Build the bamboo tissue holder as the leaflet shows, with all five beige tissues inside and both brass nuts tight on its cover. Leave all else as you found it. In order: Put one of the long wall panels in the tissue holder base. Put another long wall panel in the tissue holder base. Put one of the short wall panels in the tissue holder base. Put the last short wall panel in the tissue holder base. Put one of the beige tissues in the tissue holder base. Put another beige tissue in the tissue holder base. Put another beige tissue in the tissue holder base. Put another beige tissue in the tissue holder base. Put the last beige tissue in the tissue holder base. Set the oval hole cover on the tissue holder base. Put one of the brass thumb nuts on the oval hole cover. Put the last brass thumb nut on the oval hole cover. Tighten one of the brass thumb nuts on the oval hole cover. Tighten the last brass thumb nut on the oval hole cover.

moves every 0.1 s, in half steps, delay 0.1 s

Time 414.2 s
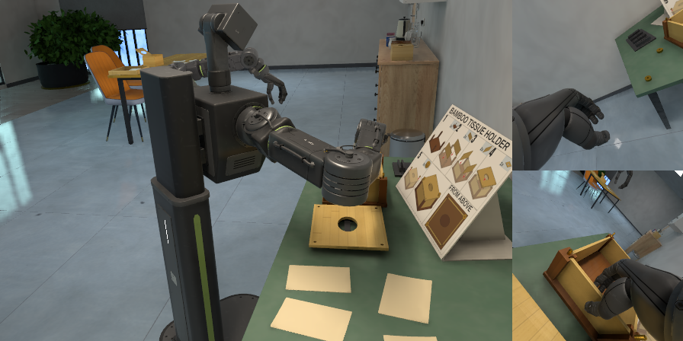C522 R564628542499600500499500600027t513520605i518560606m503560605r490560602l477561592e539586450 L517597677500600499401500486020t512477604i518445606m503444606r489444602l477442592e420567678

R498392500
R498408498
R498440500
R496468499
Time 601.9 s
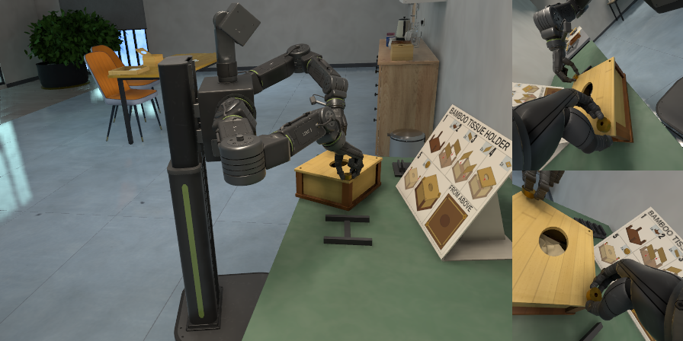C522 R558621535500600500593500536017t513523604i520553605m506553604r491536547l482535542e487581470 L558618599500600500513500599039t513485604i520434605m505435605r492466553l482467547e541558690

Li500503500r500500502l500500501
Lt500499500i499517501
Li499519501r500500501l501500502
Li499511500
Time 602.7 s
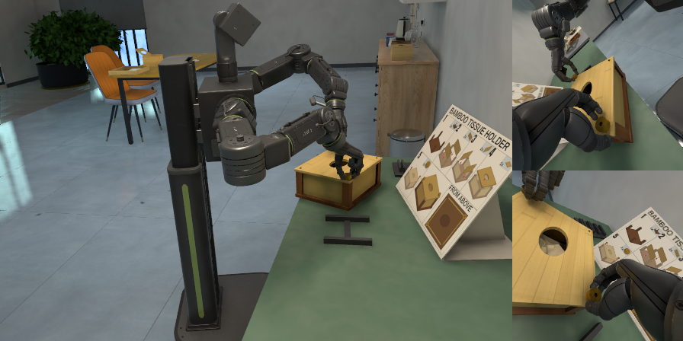C522 R558621535500600501593500536017t513523604i520553605m506553604r491536547l482535542e487581470 L558619599500600500513500599034t513483604i520434605m505439605r492466555l482467550e542558690

Lt500496500i500508500m500505500
Lt500496500i500505500m500504500
Lt500497499i500501499m500501499
Lt501491498i499503499m500503499r500500498l500500498
Lt501488496i499504498m500505498
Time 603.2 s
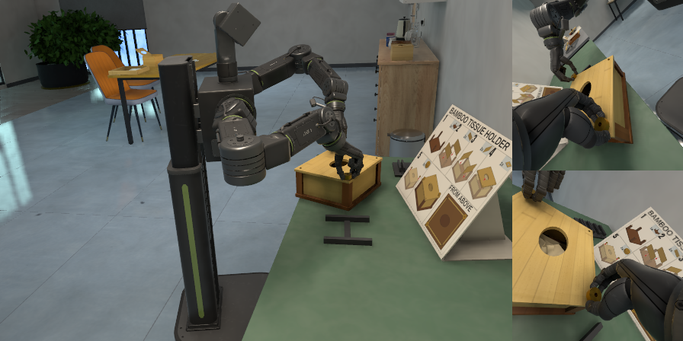C522 R558621535500600501593499536017t513523604i520553605m506553604r491536547l482535542e487581470 L558620598500600500513500599020t513477604i520445605m505444605r492466555l482467550e542559689

Li499505499r500500497l501500498
Lt501487497i499506499m500506498l501500498
Lt501487497r500500498
Lr500500498l500500498
Lt501487496i499506498m499507498r500500498l500500498
Lt501486496r500500498
Lr500500498l500500498
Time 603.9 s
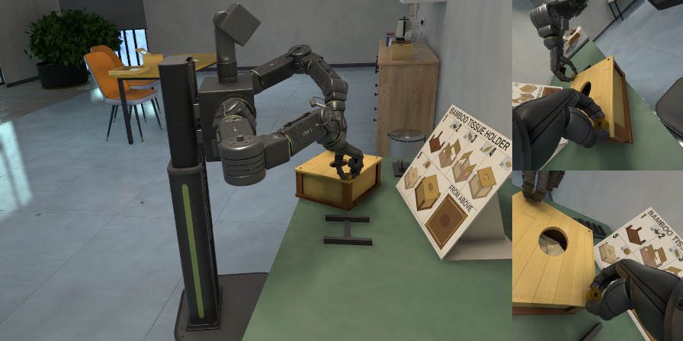C522 R558621535500600501593499536017t513523604i520553605m506553604r491536547l482535542e487581470 L558620598500600500513500599017t513475604i520446605m505445605r492466551l482467546e542559689

L500500502t501486495r500500498
Rt505520493i498491497m499494498 Lt501483494i499507498m500508497l500499498
R504502503 Lt501482494i499508498r499499499
R508502501t505521493 Lt501481493i499509497m500510496
R514502500 L498500500i499510497r500499499l500499499
R522502500 L496500499t501480493r500499499
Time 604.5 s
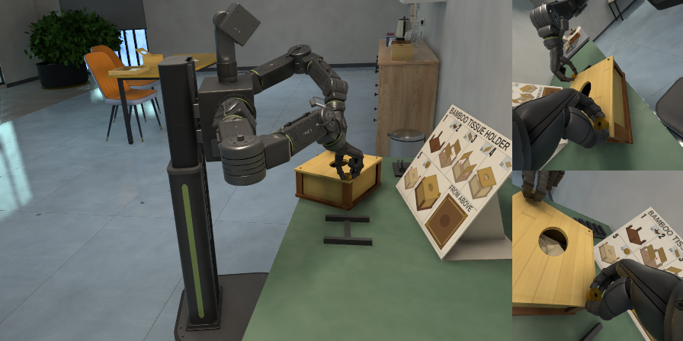C522 R558621535500600501593500536017t514523604i520552604m505552604r491536547l482535542e487580470 L558620598500600500513500599017t513475604i520446605m505445605r492466548l482466543e542559689

R530502501
R536502500 L496500497
R542502501t502522493m501497499 L494500497
R546500502 L495500495
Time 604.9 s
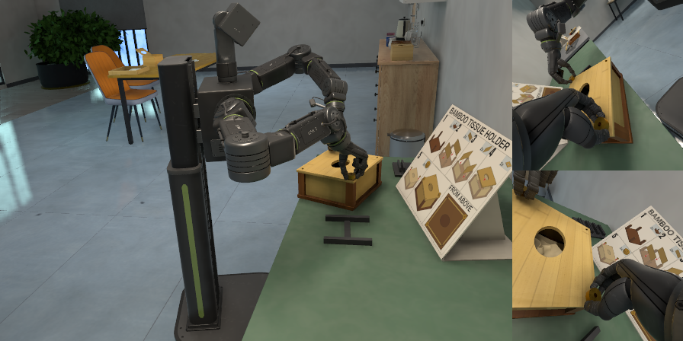C522 R562621535500600500593500536017t514522604i520552604m505551604r491536547l482535542e491579470 L558620598500600500513500599017t513475604i520447605m505446605r492465547l482465542e542559689

R548500502 L495500495
R552502503t504523492i499494498m500497499 L495500493
R552502505 L493500493
R552502505e543476512 L493500493
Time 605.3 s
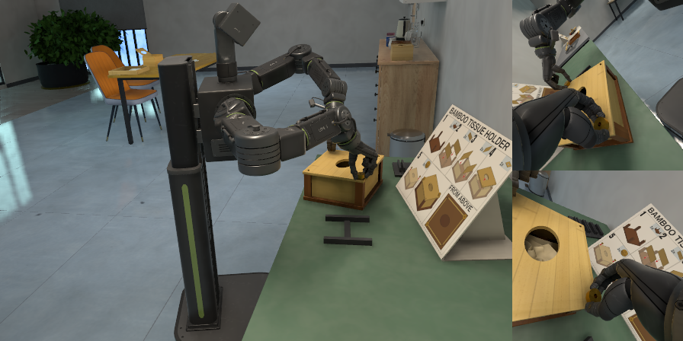C522 R570621535499600500593500536018t511521605i520551604m506552604r491536547l482535542e498575471 L557620597500600500513500599017t513475604i520447605m505446605r492465547l482465542e543558688

R552502507e544474514 L494500491
R550500507e540476513 L495500491
R545500508t509523492e540478515 L495500491
R541500507 L497500491
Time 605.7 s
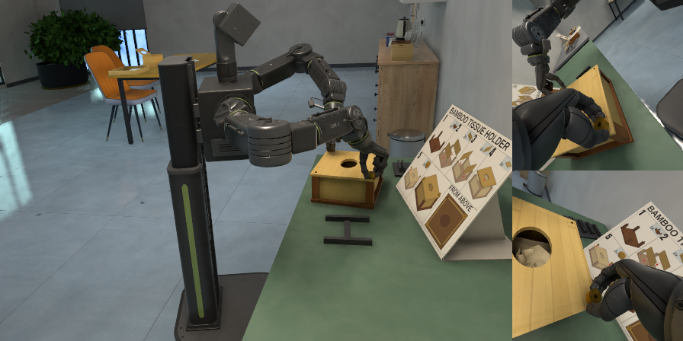C522 R576621536499600500593500536017t509521604i520551604m506551604r491536547l482535542e503572473 L556620595500600501513499599017t513475604i520447605m505446605r492465547l482465542e543558687

R537500509 L497500491
R529500507 L497500493
R523500508t511523492i498494498 L497500493
R517500507
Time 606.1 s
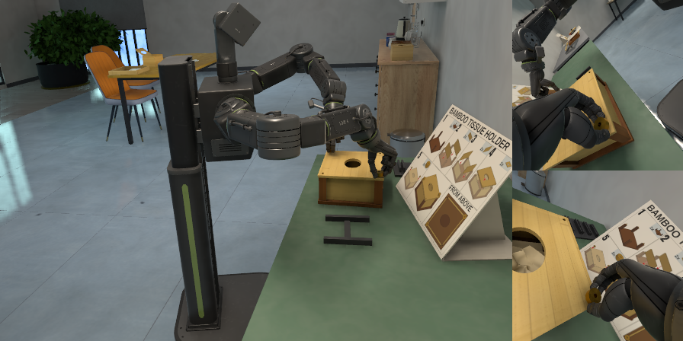C522 R582621536500600500593500536017t509522604i520551604m506551604r491536547l482535542e507570475 L556620594500600501513499599017t513475604i520447605m505446605r492465547l482465542e544558686

hold
Rt513523492m499498499 Lt500480493i499508498r500499499
hold
hold
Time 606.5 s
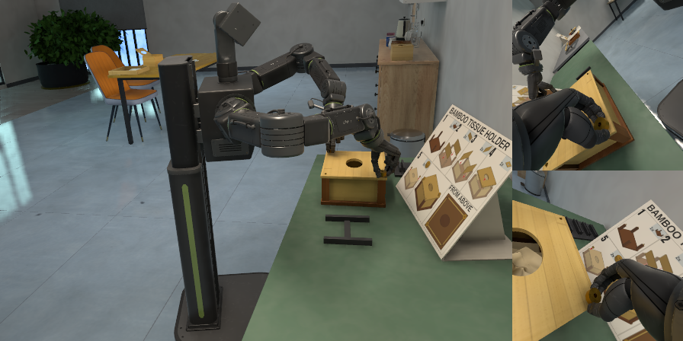C522 R584621537500600500593500536017t508522604i519551604m505551604r491536547l482535542e509569475 L556620593500600501513499599017t513476604i520447605m505446605r492465547l482465542e544557685

Rt506520494m500495498 Lt500482494i499507498m500508497
Ri500494498m500496498l500500501 Lt500488497i499504499m500505498
R501498504500500500500t505513497i500499500m500501499r500500502 L500500500500498500500t500497500i500501500m500501500
R502496502500498500500t505502500i501506501m500508501r500499503l501498504 L500498502500496500500t500501500i500499500m500499500
R502494502500496498500t505495501i500510502m501511502r500499505l501498506 Lt500501500i500499500m500498500
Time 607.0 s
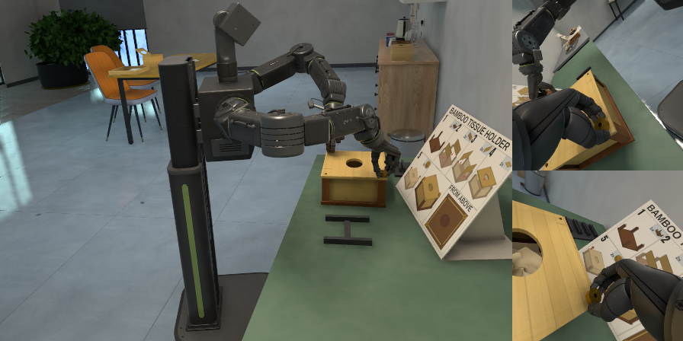C522 R584621537500600500593500536017t508522604i520551604m505551603r491536548l481535543e509569476 L556620593500600501512499599019t513477605i520447605m505446605r492464547l482465542e544557685

R502492502500490498500i500511501r500499504 L500498502500490500500t500501500i500498500m500498500
R499492504500472498500t505496500i500509501 L500498502498472500500t500502500i500497500m500497500e487460496
R496494501500450500500t504498500i500504500r500500502 L498498502498454500500t500506500i500493500m500494500r500501501l500500501
R496496499500428500500i501500500l500500501 L498500502500434498500t500505500i499493500m500495500r500501503l500501503
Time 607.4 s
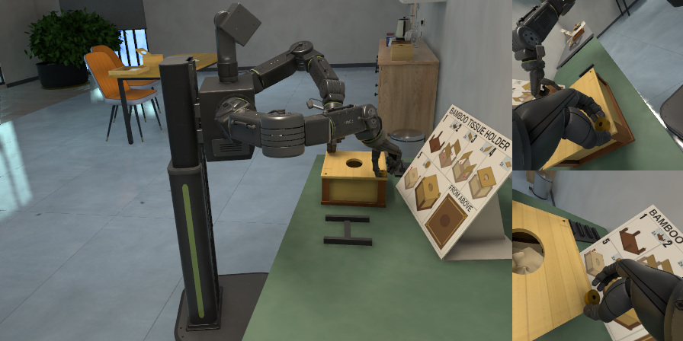C522 R584621537500600500590500544033t513516605i520563606m506561605r491534552l482533549e509569475 L556620593500600500504500600024t513479605i521443605m505443605r492464547l482465542e543555685

R496498499500414500500t500501500i500498500r500500502l500500501 L495498503500422500500i499496500r500503504l500502505e462392451
R498498500500402498500t499501500 L493500503502410500500t499501500r500501506l500501503e479436468
R498498500500386498500 L493498503500396500500
R500496502500372498500r500499501 L498498502498382498500r500500502l500500501
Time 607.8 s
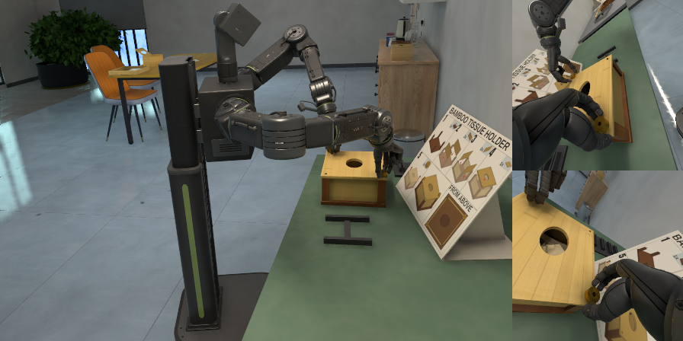C522 R584621536499600499561501579032t513517605i520562606m506561605r492534554l482533550e510570476 L555621594499600502463498593033t513483605i520438605m505439605r492467552l482467547e538540680

R499496504502362498500e584498543 L502496498497372495500r500500502
R499496506504366499500t499505500i500495500m500495500 L505496497495368495500l500500501
R499496504504384499500i500494500 L503496496497366495500l500500501e522490398
R497496504502412500500t500505500i500494500m500494500 L500496498497374495500t500494500i500505500m500504500r500500501l501500503e512480386
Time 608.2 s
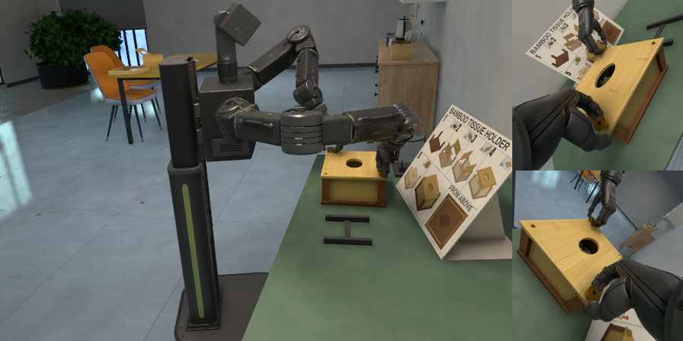C522 R584621536500600500488500599026t513520605i520558606m506558606r492534555l482533550e523571483 L556621593498600501409498542033t512484605i520438605m505438605r492466555l482467548e542540670

R495496503500446500500t500505500i500499500m500494500 L496496499499392496500m500505500e494462385
R495498503500472500500t500505500 L496496501501418496500t500494500i500505500m500505500e483456402
Rt500504500m500499500 L496498501502450498500t500494500i500505500m500505500
R498498502t501506498i500494498m499496498 L498498502502474498500t500497500i500505500m500505500
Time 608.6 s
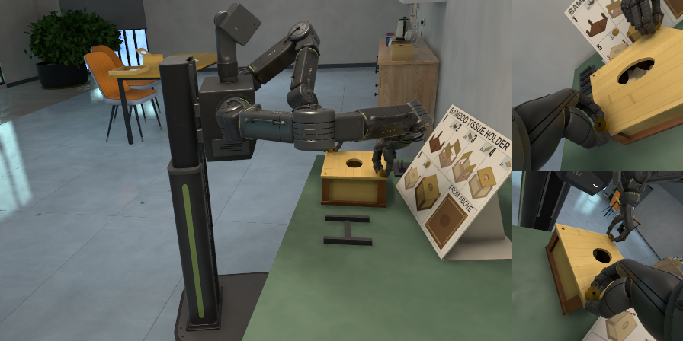C522 R584620537500600501465500594020t513524605i520557606m506554606r492534555l482533550e527570486 L556620593500600500400500497022t512478605i520444605m505443605r492467555l482467550e541536657

Rt502514495i499489497m499492496r500500498l500500498 Lt501496498i500502499m500502499
Rt502522491i498486496m499487494 Lt502486495i499505498m500506497r500499498l500500498
Rt502518494i498489497m500490496r500500497l501500498 Lt503476490i499509496m499510495r500500497
Rt502516494m500492496l501501498 Lt503473489i498511496m499511495
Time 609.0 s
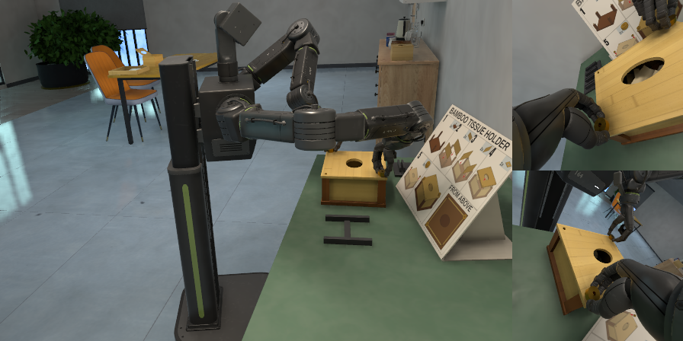C522 R584620537500600500464500593016t512526604i520555605m505553605r492534553l482533548e528570486 L556620593500600500401500490017t512476604i520446605m505445605r492466554l482467549e540534653

Ri499490497r500500498 Lt503474490i498511496m499512495r500500498l500500498
Rm500492497r500500498l500500498 Lr500500498
R496496501 Li498512496r500500498l501500498
R496494501r500500498l500500498 Lr500500498l501500498
Rt502517494r500500498
Rr500501498l500501498 Lr500500498l500500498
hold
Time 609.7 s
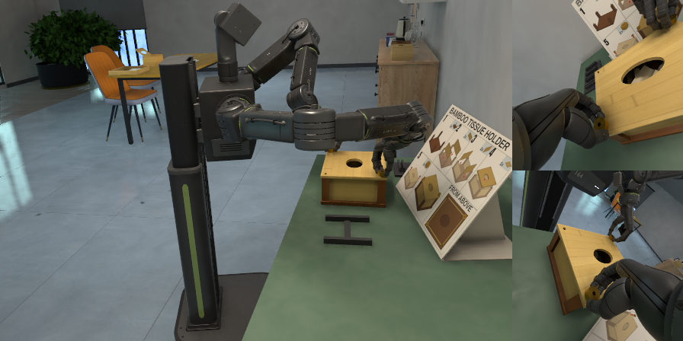C522 R584620537500600500464500593016t512525604i520555605m505553605r492533549l482534544e527570486 L556620593500600501401500490016t512475604i519446605m504446605r492466550l483467545e540534653

Rt502519493i498489497m499491496r500501499
Rt503521492i498487496m499490495r500501499l500501499 Lr499499499l500499499
R498496502500502500500t503524491i498486496m499489495 L498498502500502500500
R498496502500524500500m500489495r500501499 L498498502500524500500
R498496502500554500500t503525490i497485495m500488495 L498498502500552500500e498502548
R498496502500578500500t503519493i497488496m500491496r500501499 L497498504500578500500r500499499l500499499
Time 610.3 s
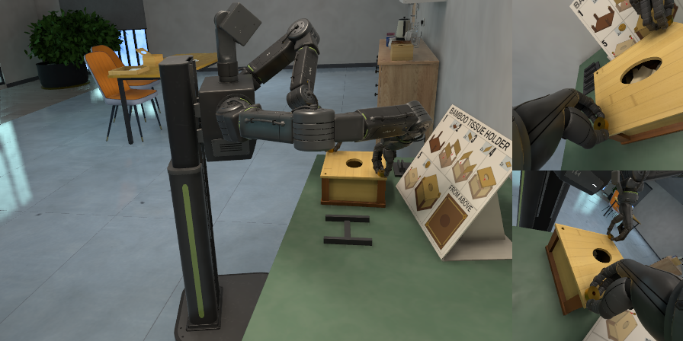C522 R584620537500600500470500595015t512526604i521555606m505552605r492535547l482535543e527570486 L556621593500600501400500495016t512475604i519446605m504446605r491466548l482466544e540534653

R497496504500592500500e440496463 L497498504498590500500
R497496504500596500500t503520493 L497498504498596500500
R497496504500598498500t503518494i498489497m500492497 L497498504498598500500e491514584
R495496503502598498500t503521492i498488496m500491496 L497498504500600500500
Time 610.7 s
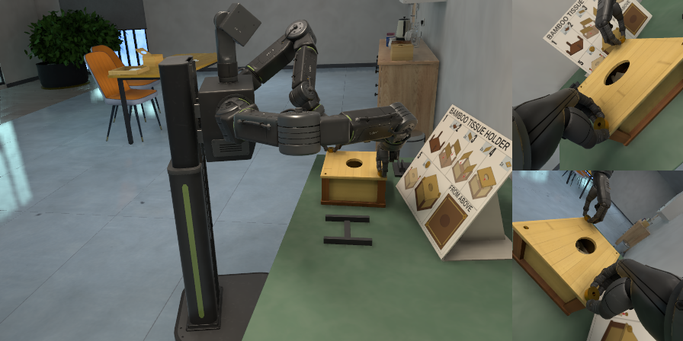C522 R584620536500600499517501598016t512525604i520554605m505552605r492536547l482535543e518570480 L556621593500600501409500541016t513475604i519447605m504446605r492465547l482465543e540535665

R495496503502598498500t503524491i498487496 L497498504500600500500
R497496504502596498500t503523491i499488496 L497498504500596502500
R497496504502594498500 L499498504498594502500t501476490i499512496r500499500e487498526
R497494506502592498500t504522492 L500498502498592500500e508534538
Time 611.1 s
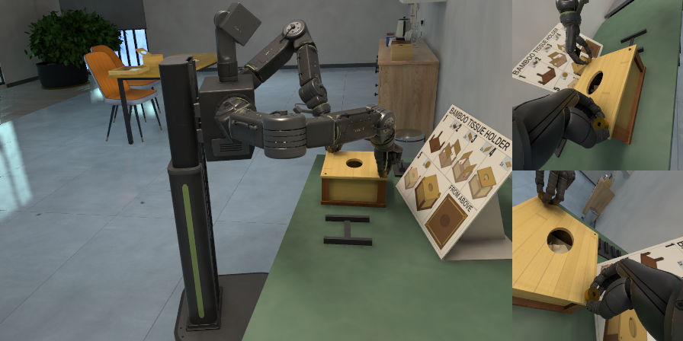C522 R583620536500600499564501577015t512525604i520554605m505551605r492536547l482535543e510570476 L556621593499600502443498582016t513474604i519446605m504445605r492465547l482465543e537536675

R497494506502592498500 L502498500496592499500
R497496506500594498500t504520492 L502498500496592499500
R499496506500596498500e526480515 L500498500496596501500
R499496506500598498500t506519494i498490497m500491497 L500498502498600502500
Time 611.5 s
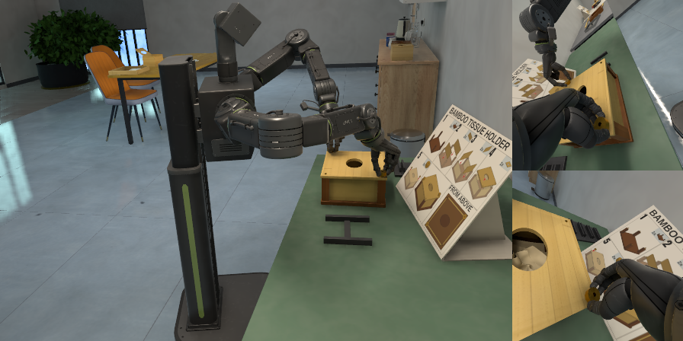C522 R583620536500600500593500537015t510525604i520553605m505552605r492536547l482535543e508570475 L556621593501600502488498599016t514475604i520447605m504447604r492464547l482465543e540544682

R499494504500600498500t507521493 L498496502497602504500
R499494504500600500500t508523492i498490497m500490496 L498496502497602504500t499475490m501510496e537586476
R499496504498600500500t508521492e572452549 L498498500497600504500
R499496504498584500500t507519494m500491496e566448550 L496496499498584502500
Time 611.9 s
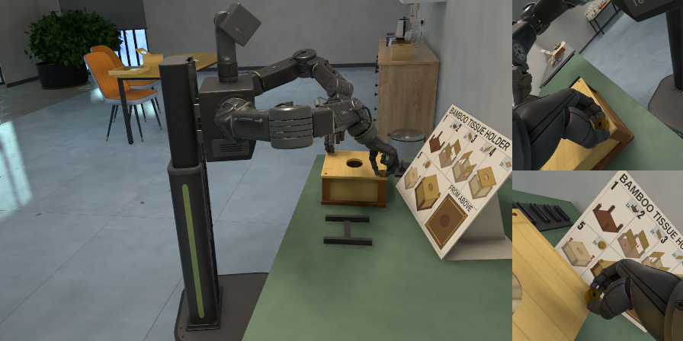C522 R583620537500600501599500485016t511525604i520554606m505553606r492536547l482535543e514566478 L556621594500600501540499592016t514475604i520446605m505447605r492464547l482465543e546562684

R497494504498556500500t506517494i498490496m500492496 L496496499498556502500
R497494504498530500500t506516495i498490497
Rt506515495i498491497m500493497
Rt506518494i498489496m500491496
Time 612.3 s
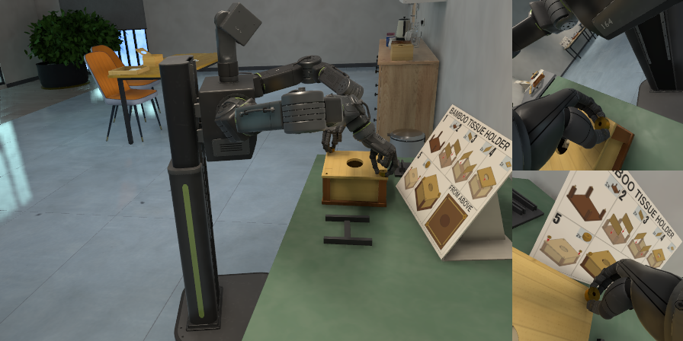C522 R583620537501600501590500456016t511525604i520555606m505553605r492536547l482535543e521560484 L556621594500600500565500576016t514475604i520447605m506446605r492464547l482465543e549568679

R498496502t506520493i498487496m500490496
Rt506522492i498486495m500489495
Rt503511497i499493498m500494498 Lt499487496i499506498m499505498
R498496502498498502500t500499500i499500500m499500500 Lt500501500i500501500m500501500
R498496502498496502500t500499500i500501500m499501500 L498496500500496498500i500499500m500499500
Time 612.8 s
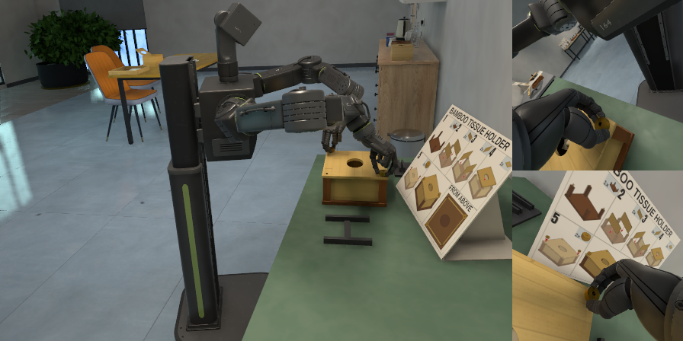C522 R583620537501600501589500455016t512525604i520555606m506553606r492536547l482535543e521560484 L556621594500600500566500575017t514476604i521446605m506446605r492464547l482465543e549568678

R498496502498494500500t500498500i500502500m500502500 Lt500501500i500498500m501498500
R498498502498484500500t500498500i500502500m500502500 L498496502500484500500t500501500i500498500m500498500
R498498502500464500500t500497500i500502500m500503500 L498498502500464500500t500502500i500497500m500497500
R498500502500434500500t500494500i500505500m500507500r500499503l500499503 L497498504500434500500t499506500i500494500m500495500r500500501l500502502
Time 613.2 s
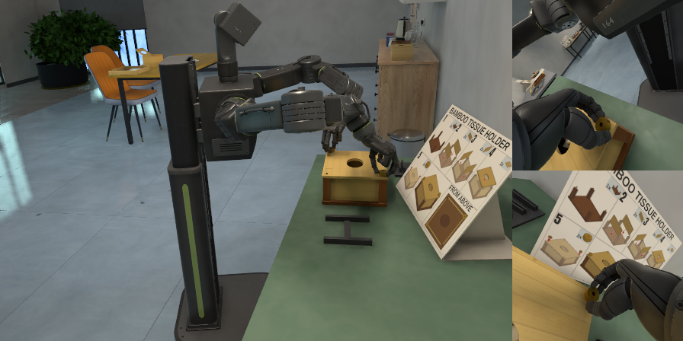C522 R583620537500600500593500462023t512522604i520558606m505556606r492536547l482535543e520560483 L556620593500600500560500580023t514479605i521444605m506443605r492464547l482465543e549567680

R496500499500402500500t501495500m500506499 L495500503502402500500t499505500i499495500m500495500r500502505l500501502e466438543
R496498499500384500500i500502499r500498506l501498505 L495498503500384500500t499503500r500501504l500502505
R498496498500382498500r500500504l500499503 L496496501498384500500l500500503
R500496498501388496500r500500502l500500502 L496496501496390499500r500500502l500500502e445350468
